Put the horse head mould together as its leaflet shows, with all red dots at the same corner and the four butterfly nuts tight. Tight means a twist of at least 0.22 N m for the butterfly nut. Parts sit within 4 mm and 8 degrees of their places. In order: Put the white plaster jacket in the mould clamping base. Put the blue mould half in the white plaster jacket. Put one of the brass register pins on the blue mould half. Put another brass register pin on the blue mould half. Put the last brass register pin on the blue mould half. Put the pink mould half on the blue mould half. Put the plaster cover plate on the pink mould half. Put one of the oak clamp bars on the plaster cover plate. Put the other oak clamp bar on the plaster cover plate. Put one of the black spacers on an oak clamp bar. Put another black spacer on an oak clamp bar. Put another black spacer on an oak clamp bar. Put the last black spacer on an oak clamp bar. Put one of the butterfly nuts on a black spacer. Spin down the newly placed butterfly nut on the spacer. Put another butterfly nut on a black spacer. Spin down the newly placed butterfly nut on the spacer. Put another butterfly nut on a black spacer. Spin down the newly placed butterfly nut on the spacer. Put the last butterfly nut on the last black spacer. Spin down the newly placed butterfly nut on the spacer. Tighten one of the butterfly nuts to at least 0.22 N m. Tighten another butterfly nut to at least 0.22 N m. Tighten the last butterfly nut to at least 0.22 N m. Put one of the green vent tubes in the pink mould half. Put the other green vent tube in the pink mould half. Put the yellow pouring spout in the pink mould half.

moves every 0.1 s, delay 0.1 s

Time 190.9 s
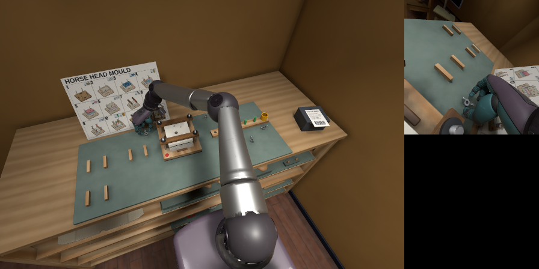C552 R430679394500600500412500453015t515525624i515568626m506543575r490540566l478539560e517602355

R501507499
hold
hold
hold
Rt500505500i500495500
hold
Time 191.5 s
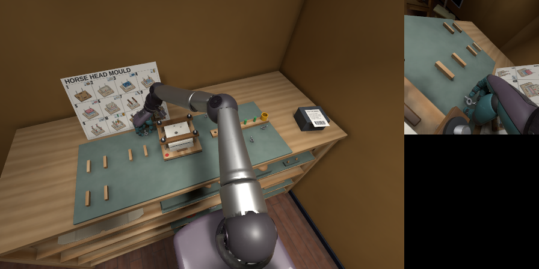C552 R430681394500600500412500453014t515526624i515568626m506543575r490540566l478539560e517603355

Rt500505500i500494500
Rt500504500i501493499
R502500500500500500500t500504500i501492499
Rt500504500i501493499
Rt500504500i500496500
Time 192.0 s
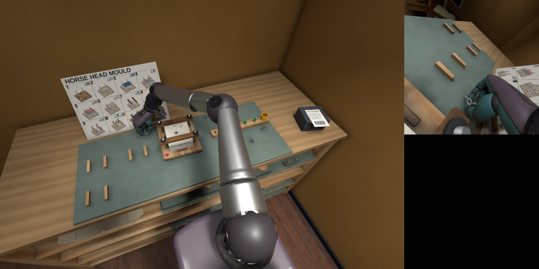C552 R430681394500600500412500453005t515532625i515562626m506543575r490540566l478539560e517603355

Rt500502499i500496499m500500499
Rt501506498i502492497m500500497r500500497l501500498
Rt501507497i502490496
R501497500t501509498i502490497m500500497r500500497l501500497
R501490499t501508498i501493498m500500497r500500497
R501480499t500505499i500496499m500500497r500500497l500500498
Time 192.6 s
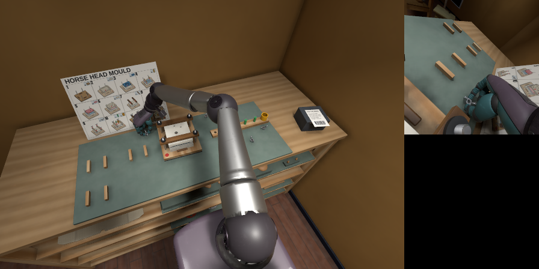C552 R430681394500600500412500453004t515533624i516560625m507544571r490540563l479539557e517603355

R501469499i500496499m500500497r500500497l500500498e502488499
R502458499m500500497r500501498l500501498
R503448499m500500498
R510442498500501500500
R521441497500502500500
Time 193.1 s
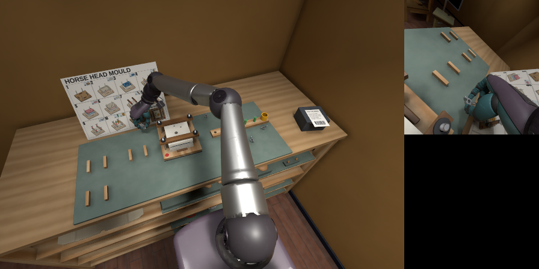C552 R431666394500600500412500453004t515533624i515561625m507544567r490541560l479540554e519597354

R534448496500503500500
R543459496500504500500
R545473496500504500500
R540487496
R529498497500502500500
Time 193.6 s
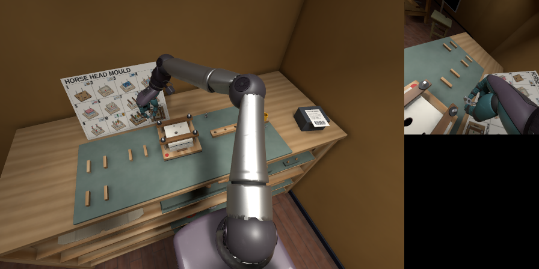C552 R445647393500600501410500457004t515533624i515561625m507544567r490541560l479540554e532582350

R516507498
R507510498
Re502507503
R501503499
hold
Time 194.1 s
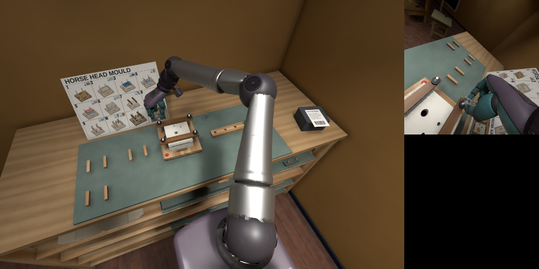C552 R451650392500600501409500458004t515533624i515561625m507544567r490541560l479540554e539581348

hold
hold
R500502500t502504499m500500501l500500501
R500504500501501500500
R500506500
R501506499
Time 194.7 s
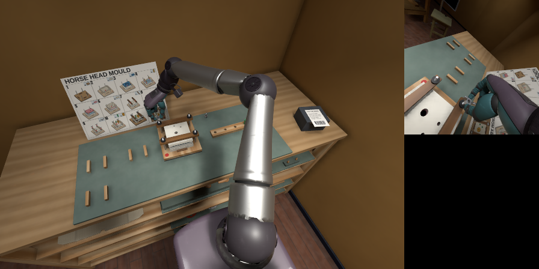C552 R450651392500600501409501458004t516533624i515561625m507544568r490541560l478540555e539582349

R501507499
R501508499
R501508499t499504499
R501508499
R501505499
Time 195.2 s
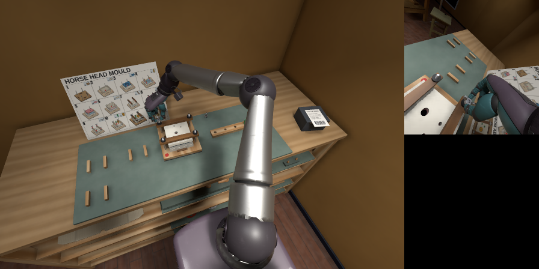C552 R451654392500600501409501459004t516533624i515561625m507544568r490541560l478540555e539583349

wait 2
Rt500503499i500496499
Rt500501500i500499500
Rt500499500i500501500
Rt500496500i500503500
Rt500494500i500505500
Rt500489500i500511499m500500502r500500502l500500502
Ri500509500r500499503l500499503
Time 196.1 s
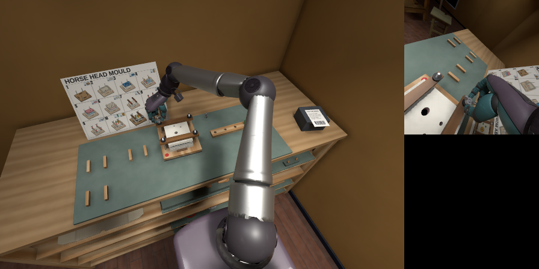C552 R451655392500600501409501459009t515530624i515564626m507544568r490541560l478540555e539583350

R500499499i500505500r500498503
Rt500498500m499500504r500499503l501499503
hold
R501499500
R503495504m500500502r500501501
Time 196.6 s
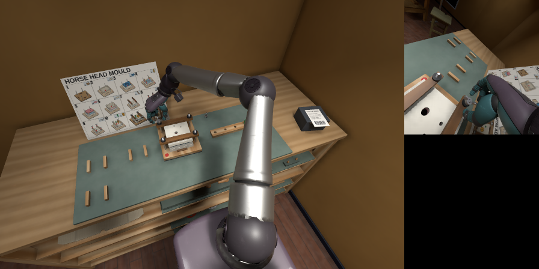C552 R451655392500600502409501459022t515521624i515573626m506544573r490540565l479539559e539583350

R506492509499500500500r500501501
R507492514
R508495516
R511498514499500500500
R516500510
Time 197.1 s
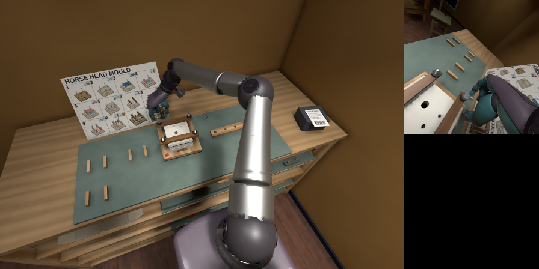C552 R453653397500600501409500459022t515521624i515573626m506543574r490540566l479539560e538585350

R519500503
R521500498
R518500490i500495499
R514500484i500494499
R507500480i501493499
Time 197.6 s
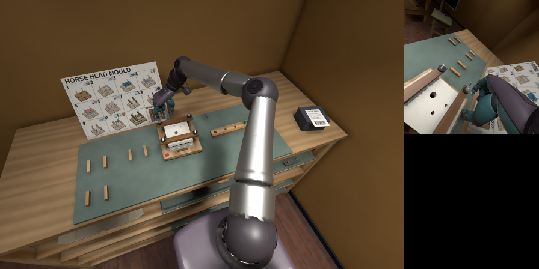C552 R459653397500600500409500459023t515521624i514576626m506544574r490540566l479539560e543583349

R500500479i501494499
R492500480500499500500i501495500
R485500485
R481500493i500502501
R480500500i500505501
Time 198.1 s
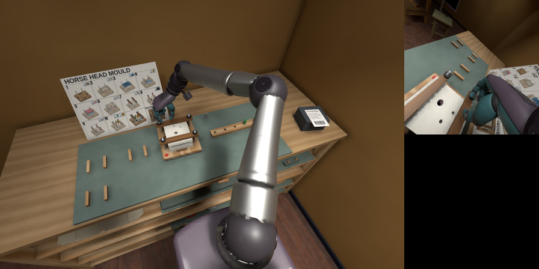C552 R458653391500600500409500459018t515521624i515566624m506543574r490540566l479539560e545581347

R483500507i500507501
R487500513i499508501
R494500517i499508501
R501500519i498507501
R509500517
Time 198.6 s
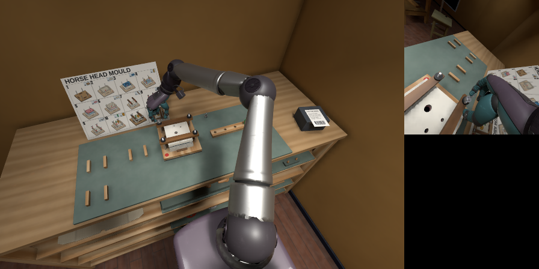C552 R452653394500600500409500458021t515521624i516572626m506544574r490540566l479539560e538583350

R515500513
R519500506i499497499
R521500499i500495499e516501498
R519499492i500493499
R515499485i501492499
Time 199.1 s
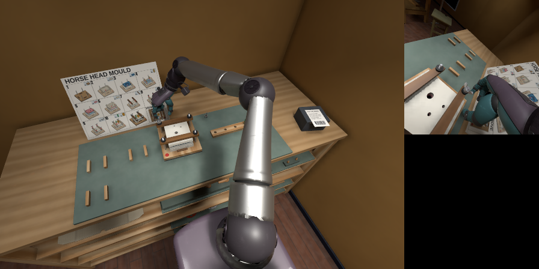C552 R458654399500600500409500459025t515521624i514579626m506544574r490540566l479539560e542585350

R508499481i501491499
R501500478i502492499
R493500480i502493499
R486500483i501498500
R481500490i500501501
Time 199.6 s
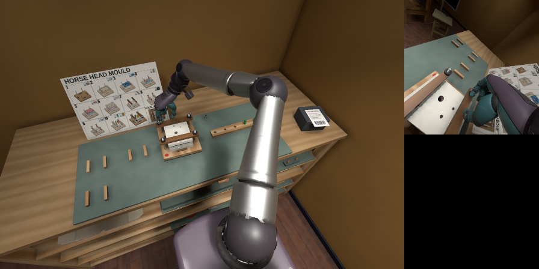C552 R460654393500600500409500459019t515521624i515567624m506543574r490540566l479539560e546582347

R480500497i500504502
R482500506i500506502
R485500512i499508501
R492500517i499508501
R499499519i498507501
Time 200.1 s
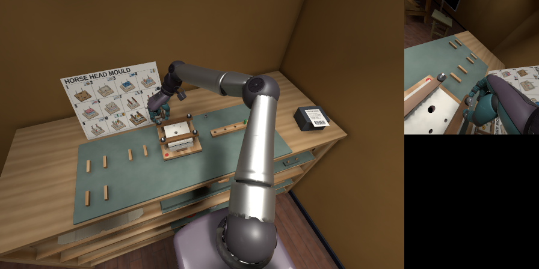C552 R452654393500600500409500458020t515521624i516569625m506544574r490540566l479539560e539584350

R507499518i498504500
R514499515
R518500508
R521500501i499496499
R519499493i500494499
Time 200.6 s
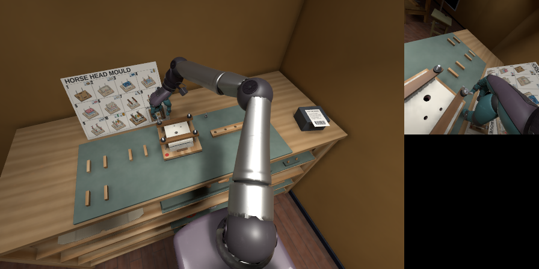C552 R456654399500600500409500458025t515521624i514579626m506544574r490540566l479539560e540585350

R516499487i501492499
R510499482i501492500
R503500479i502492500
R495500479i502492500
R488500481
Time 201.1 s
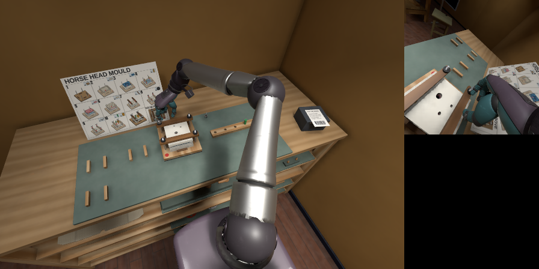C552 R460654394500600500409500459020t515521624i515570625m506543574r490540566l479539560e545582347

R483500489
R481500496i500503500
R484500502i499506501
R488500505i499508501
R492500507i499509501
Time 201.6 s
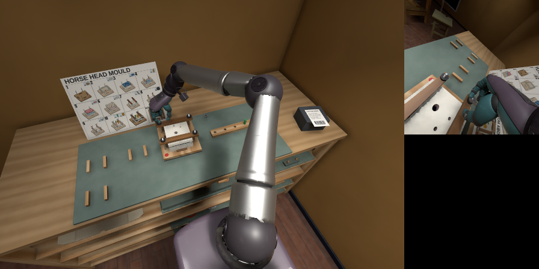C552 R455654391500600500409500458017t515521624i516565624m506543574r490540566l479539560e542582348

R495500506i499508501
R498499505i498507501
hold
hold
hold
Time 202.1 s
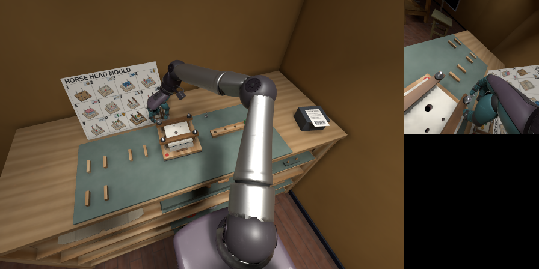C552 R453654393500600500409500458023t515521624i515575626m506544574r490540566l479539560e539583349

Ri499500499
Ri499499499
R501493499t500502500i500496499
R501482499t501507499i501491499m500500498r500500499l500500499
R503464501500501500500t501509499i501489499m500500497r500500497l500500497e501488495
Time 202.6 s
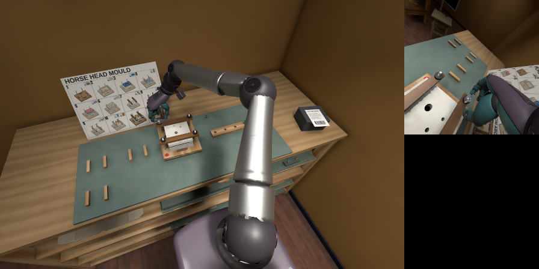C552 R453653393500600500409500458022t515522624i515575625m506544574r490540566l479539560e539582349

R506447503500502500500m500500497l501500497e502482492
R519452510500506500500t500506499i500494499m500500497r500500497
R538478520500512500500t500505499i500495499m500500497r500500497l501501497
R555510531500517500500t499495501i499504501m500500502r500500502l500500502
R563532536499520500500m500500502r499501503l500500502
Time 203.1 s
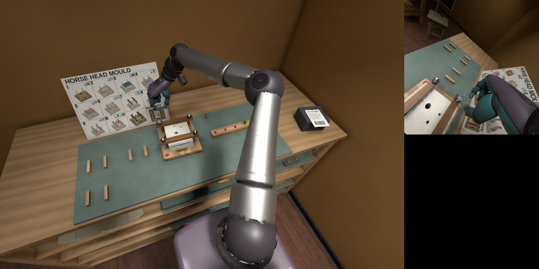C552 R458638397500600501407500464006t516532623i516563624m506543570r490540562l479539556e543577346

R564542536500521500500l500499503
R563545535500521500500m500500502r500500502l500500502
R562545535501520500500m500500502
R562545535500520500500m500500502
R559543534500519500500r500500501
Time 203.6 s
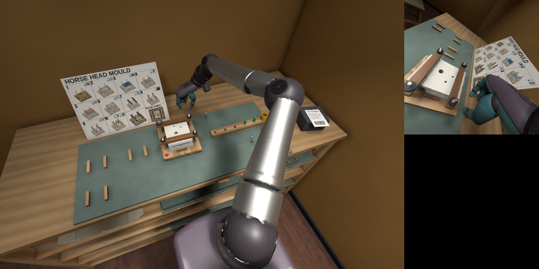C552 R484654412500600500400500493015t515526624i515568625m506543573r490540565l479539559e556582345

R552539530500517500500e518528502
R540533522501513500500
R527528514501509500500
R515520507
hold
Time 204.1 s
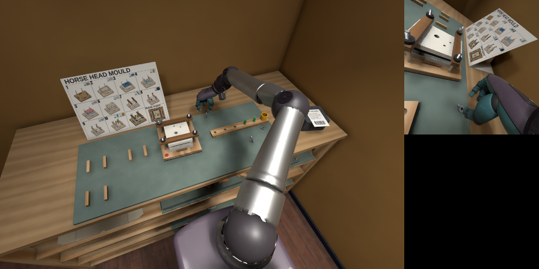C552 R504671424499600499401499516016t515525624i515569625m506543574r490540566l479539560e564593345

hold
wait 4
R499499499
hold
hold
R499506498
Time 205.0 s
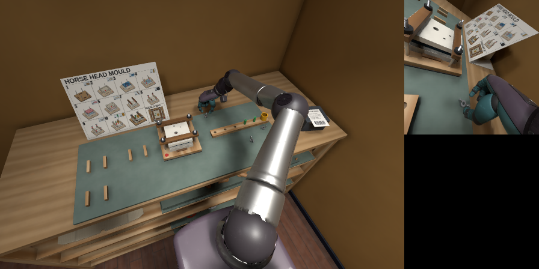C552 R506673425499600500402499517016t515525624i515569625m506543574r490540566l479539560e564595345

R499512498500501500500
R499516498
R499514499
R500512499
R500510499
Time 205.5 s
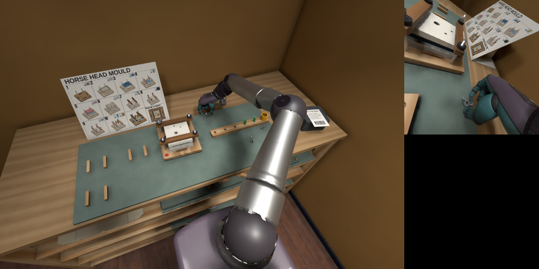C552 R505679425499600500402499518016t515525624i515569625m506543574r490540566l479539560e564597346

R500508499
R500504499
hold
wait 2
Rt500505500i500495500
hold
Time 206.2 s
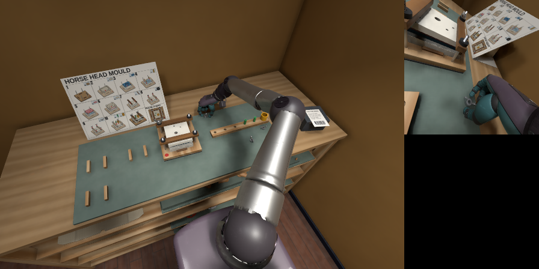C552 R505681425499600500402499518015t515525624i515569625m506543574r490540566l479539560e564599346

hold
Rt500504500i501493500
Rt500504500i501493500
Ri501492499
Rt500504500i501490499
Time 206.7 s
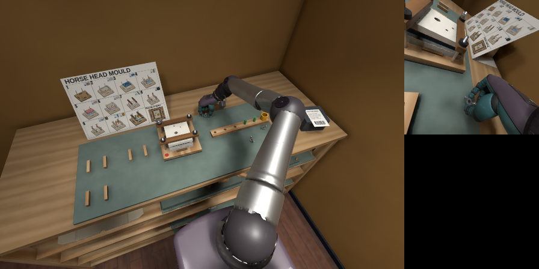C552 R505681425499600500402499518006t515533624i515563626m506543574r490540566l479539560e564599347

Rt500504500i501493499
Rt500503499i501494498
Rt501507497i502490496m500500498r500500497l500500498
R501500499t501508497i502489496m500500497
R501493499t501509497l501500497
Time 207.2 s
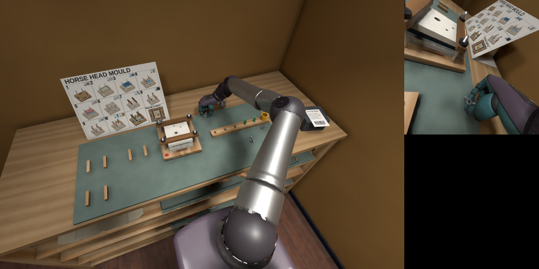C552 R505681425499600500402499518004t515533624i516561626m506543573r490540565l479539559e564599346

R500485498500499499500m500500497r500500497l501501497
R496473495500497500500t501508498i501492498m500500497
R490464489500494500500t501505499i500495499m500500497r500500497l500500498
R482455481500489500500m500500497l500500498
R475450473500484500500r499501498l500501499
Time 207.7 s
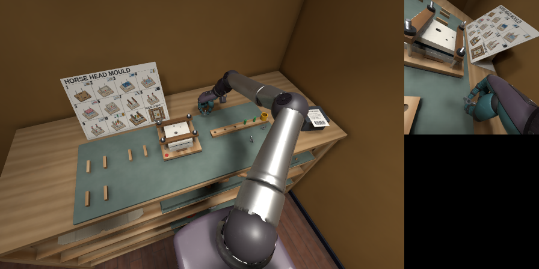C552 R504672423500600500401500514004t515533624i516561626m506544569r490540561l479540555e564594345

R469446467500480500500m500500499l500501500
R466445464500478500500e491475494
R466448464500478500500
R469455466499479500500t501507498i501493498
R475473472499483500500t500508498i501492498m500500499l500500499
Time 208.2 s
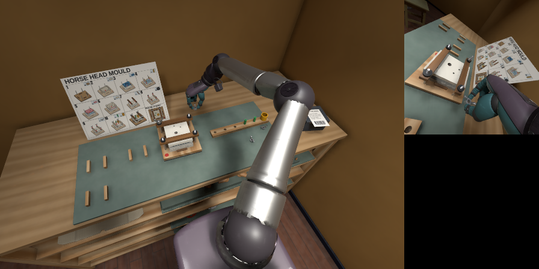C552 R491650410500600500401500485004t515533624i516561626m507544567r490541560l479541554e561582342

R481493478499487500500m500501498r500501498
R489509487t500509497i501491497l500501498
R495514493t501506498i501493498m500501498
R498511497500499501500t501505499i501495499m500499500l501500500
Rm500499501r500500501l501499501
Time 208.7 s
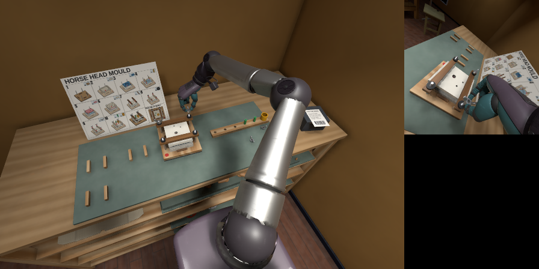C552 R485649403500600499404500471004t515533624i515560626m507545565r490542558l478542552e558580343

Rm500499502r500500502l501499502
Rm500500502
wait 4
R501500500
hold
hold
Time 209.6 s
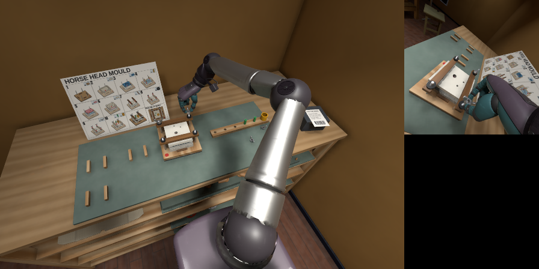C552 R484650403499600500404499471004t515533624i516561626m507544567r490542560l479541554e559581343

R501499499
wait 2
R500501499501500501500
R500504500502500502500
R500506500
R501506500501500502500
R500507499
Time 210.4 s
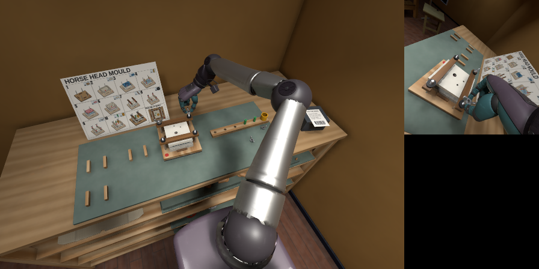C552 R485651403498600501404498471004t515533624i516561626m507544567r490542560l479541554e560582343

R500508499
R500508499
R500507499
R500505499
hold
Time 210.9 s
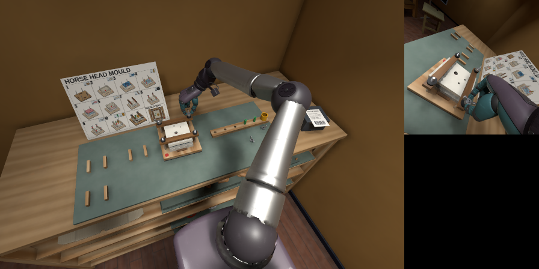C552 R485655403497600501404497471004t515533624i516561626m507544567r490542560l479541554e560584343

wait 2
Rt500502499i500497499
Rt499500500i500500501
Rt500498500i500502500
Rt500496500i500504500
Rt500489500i499511498m500500502r500499502l500500501
Rt500489500i499512499r500498503l500500502
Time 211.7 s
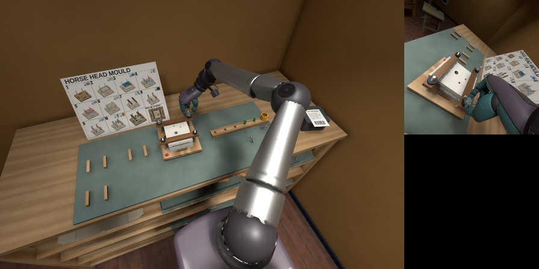C552 R485655403497600501404497471007t515531624i516562627m507544568r490542560l479541554e560584344

Rt500493500i500508499m500500502r500499504l500500503
Rm500500502r500499503l500500502
Rm500500505r500500502l500500502
Ri500499500r500500502
R502497501500500499500r500500502
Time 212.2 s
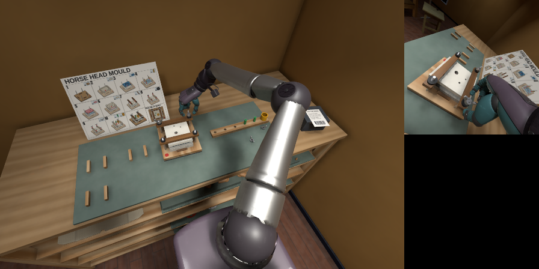C552 R485655403497600501404497471022t515522624i515573625m507544571r490540564l478540557e560584344

R505493505499500497500l500499501
R507492510499500496500
R509494514
R511497514l501499501
R515499511
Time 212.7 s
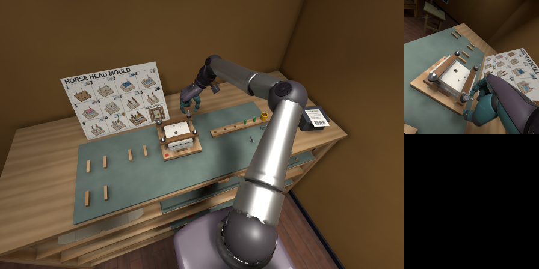C552 R487653407500600500404500471021t515522624i515572625m507544574r490540566l478539559e557584345

R518500504
R520500497
R518500491i500496500
R514500485i500495500
R508500481i501493499
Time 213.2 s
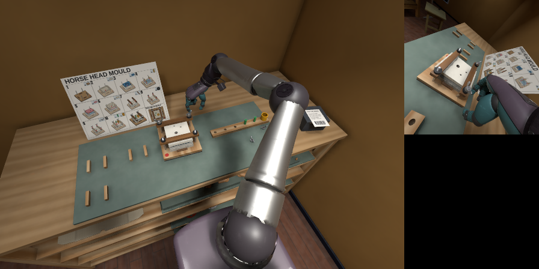C552 R493653408500600500404500471024t515522624i514577626m507544574r490540566l479539560e560584344

R500500478
R492500480i502494499
R485500484
R481500491
R479500498i500504501
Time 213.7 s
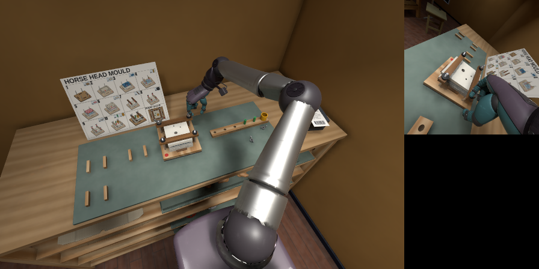C552 R493653401500600500404500471018t515522624i516566624m507544574r490540566l479539560e564581340

R481500506i499506501
R485500513i499507502
R493500517i499508501
R500500519i499507501
R508500518
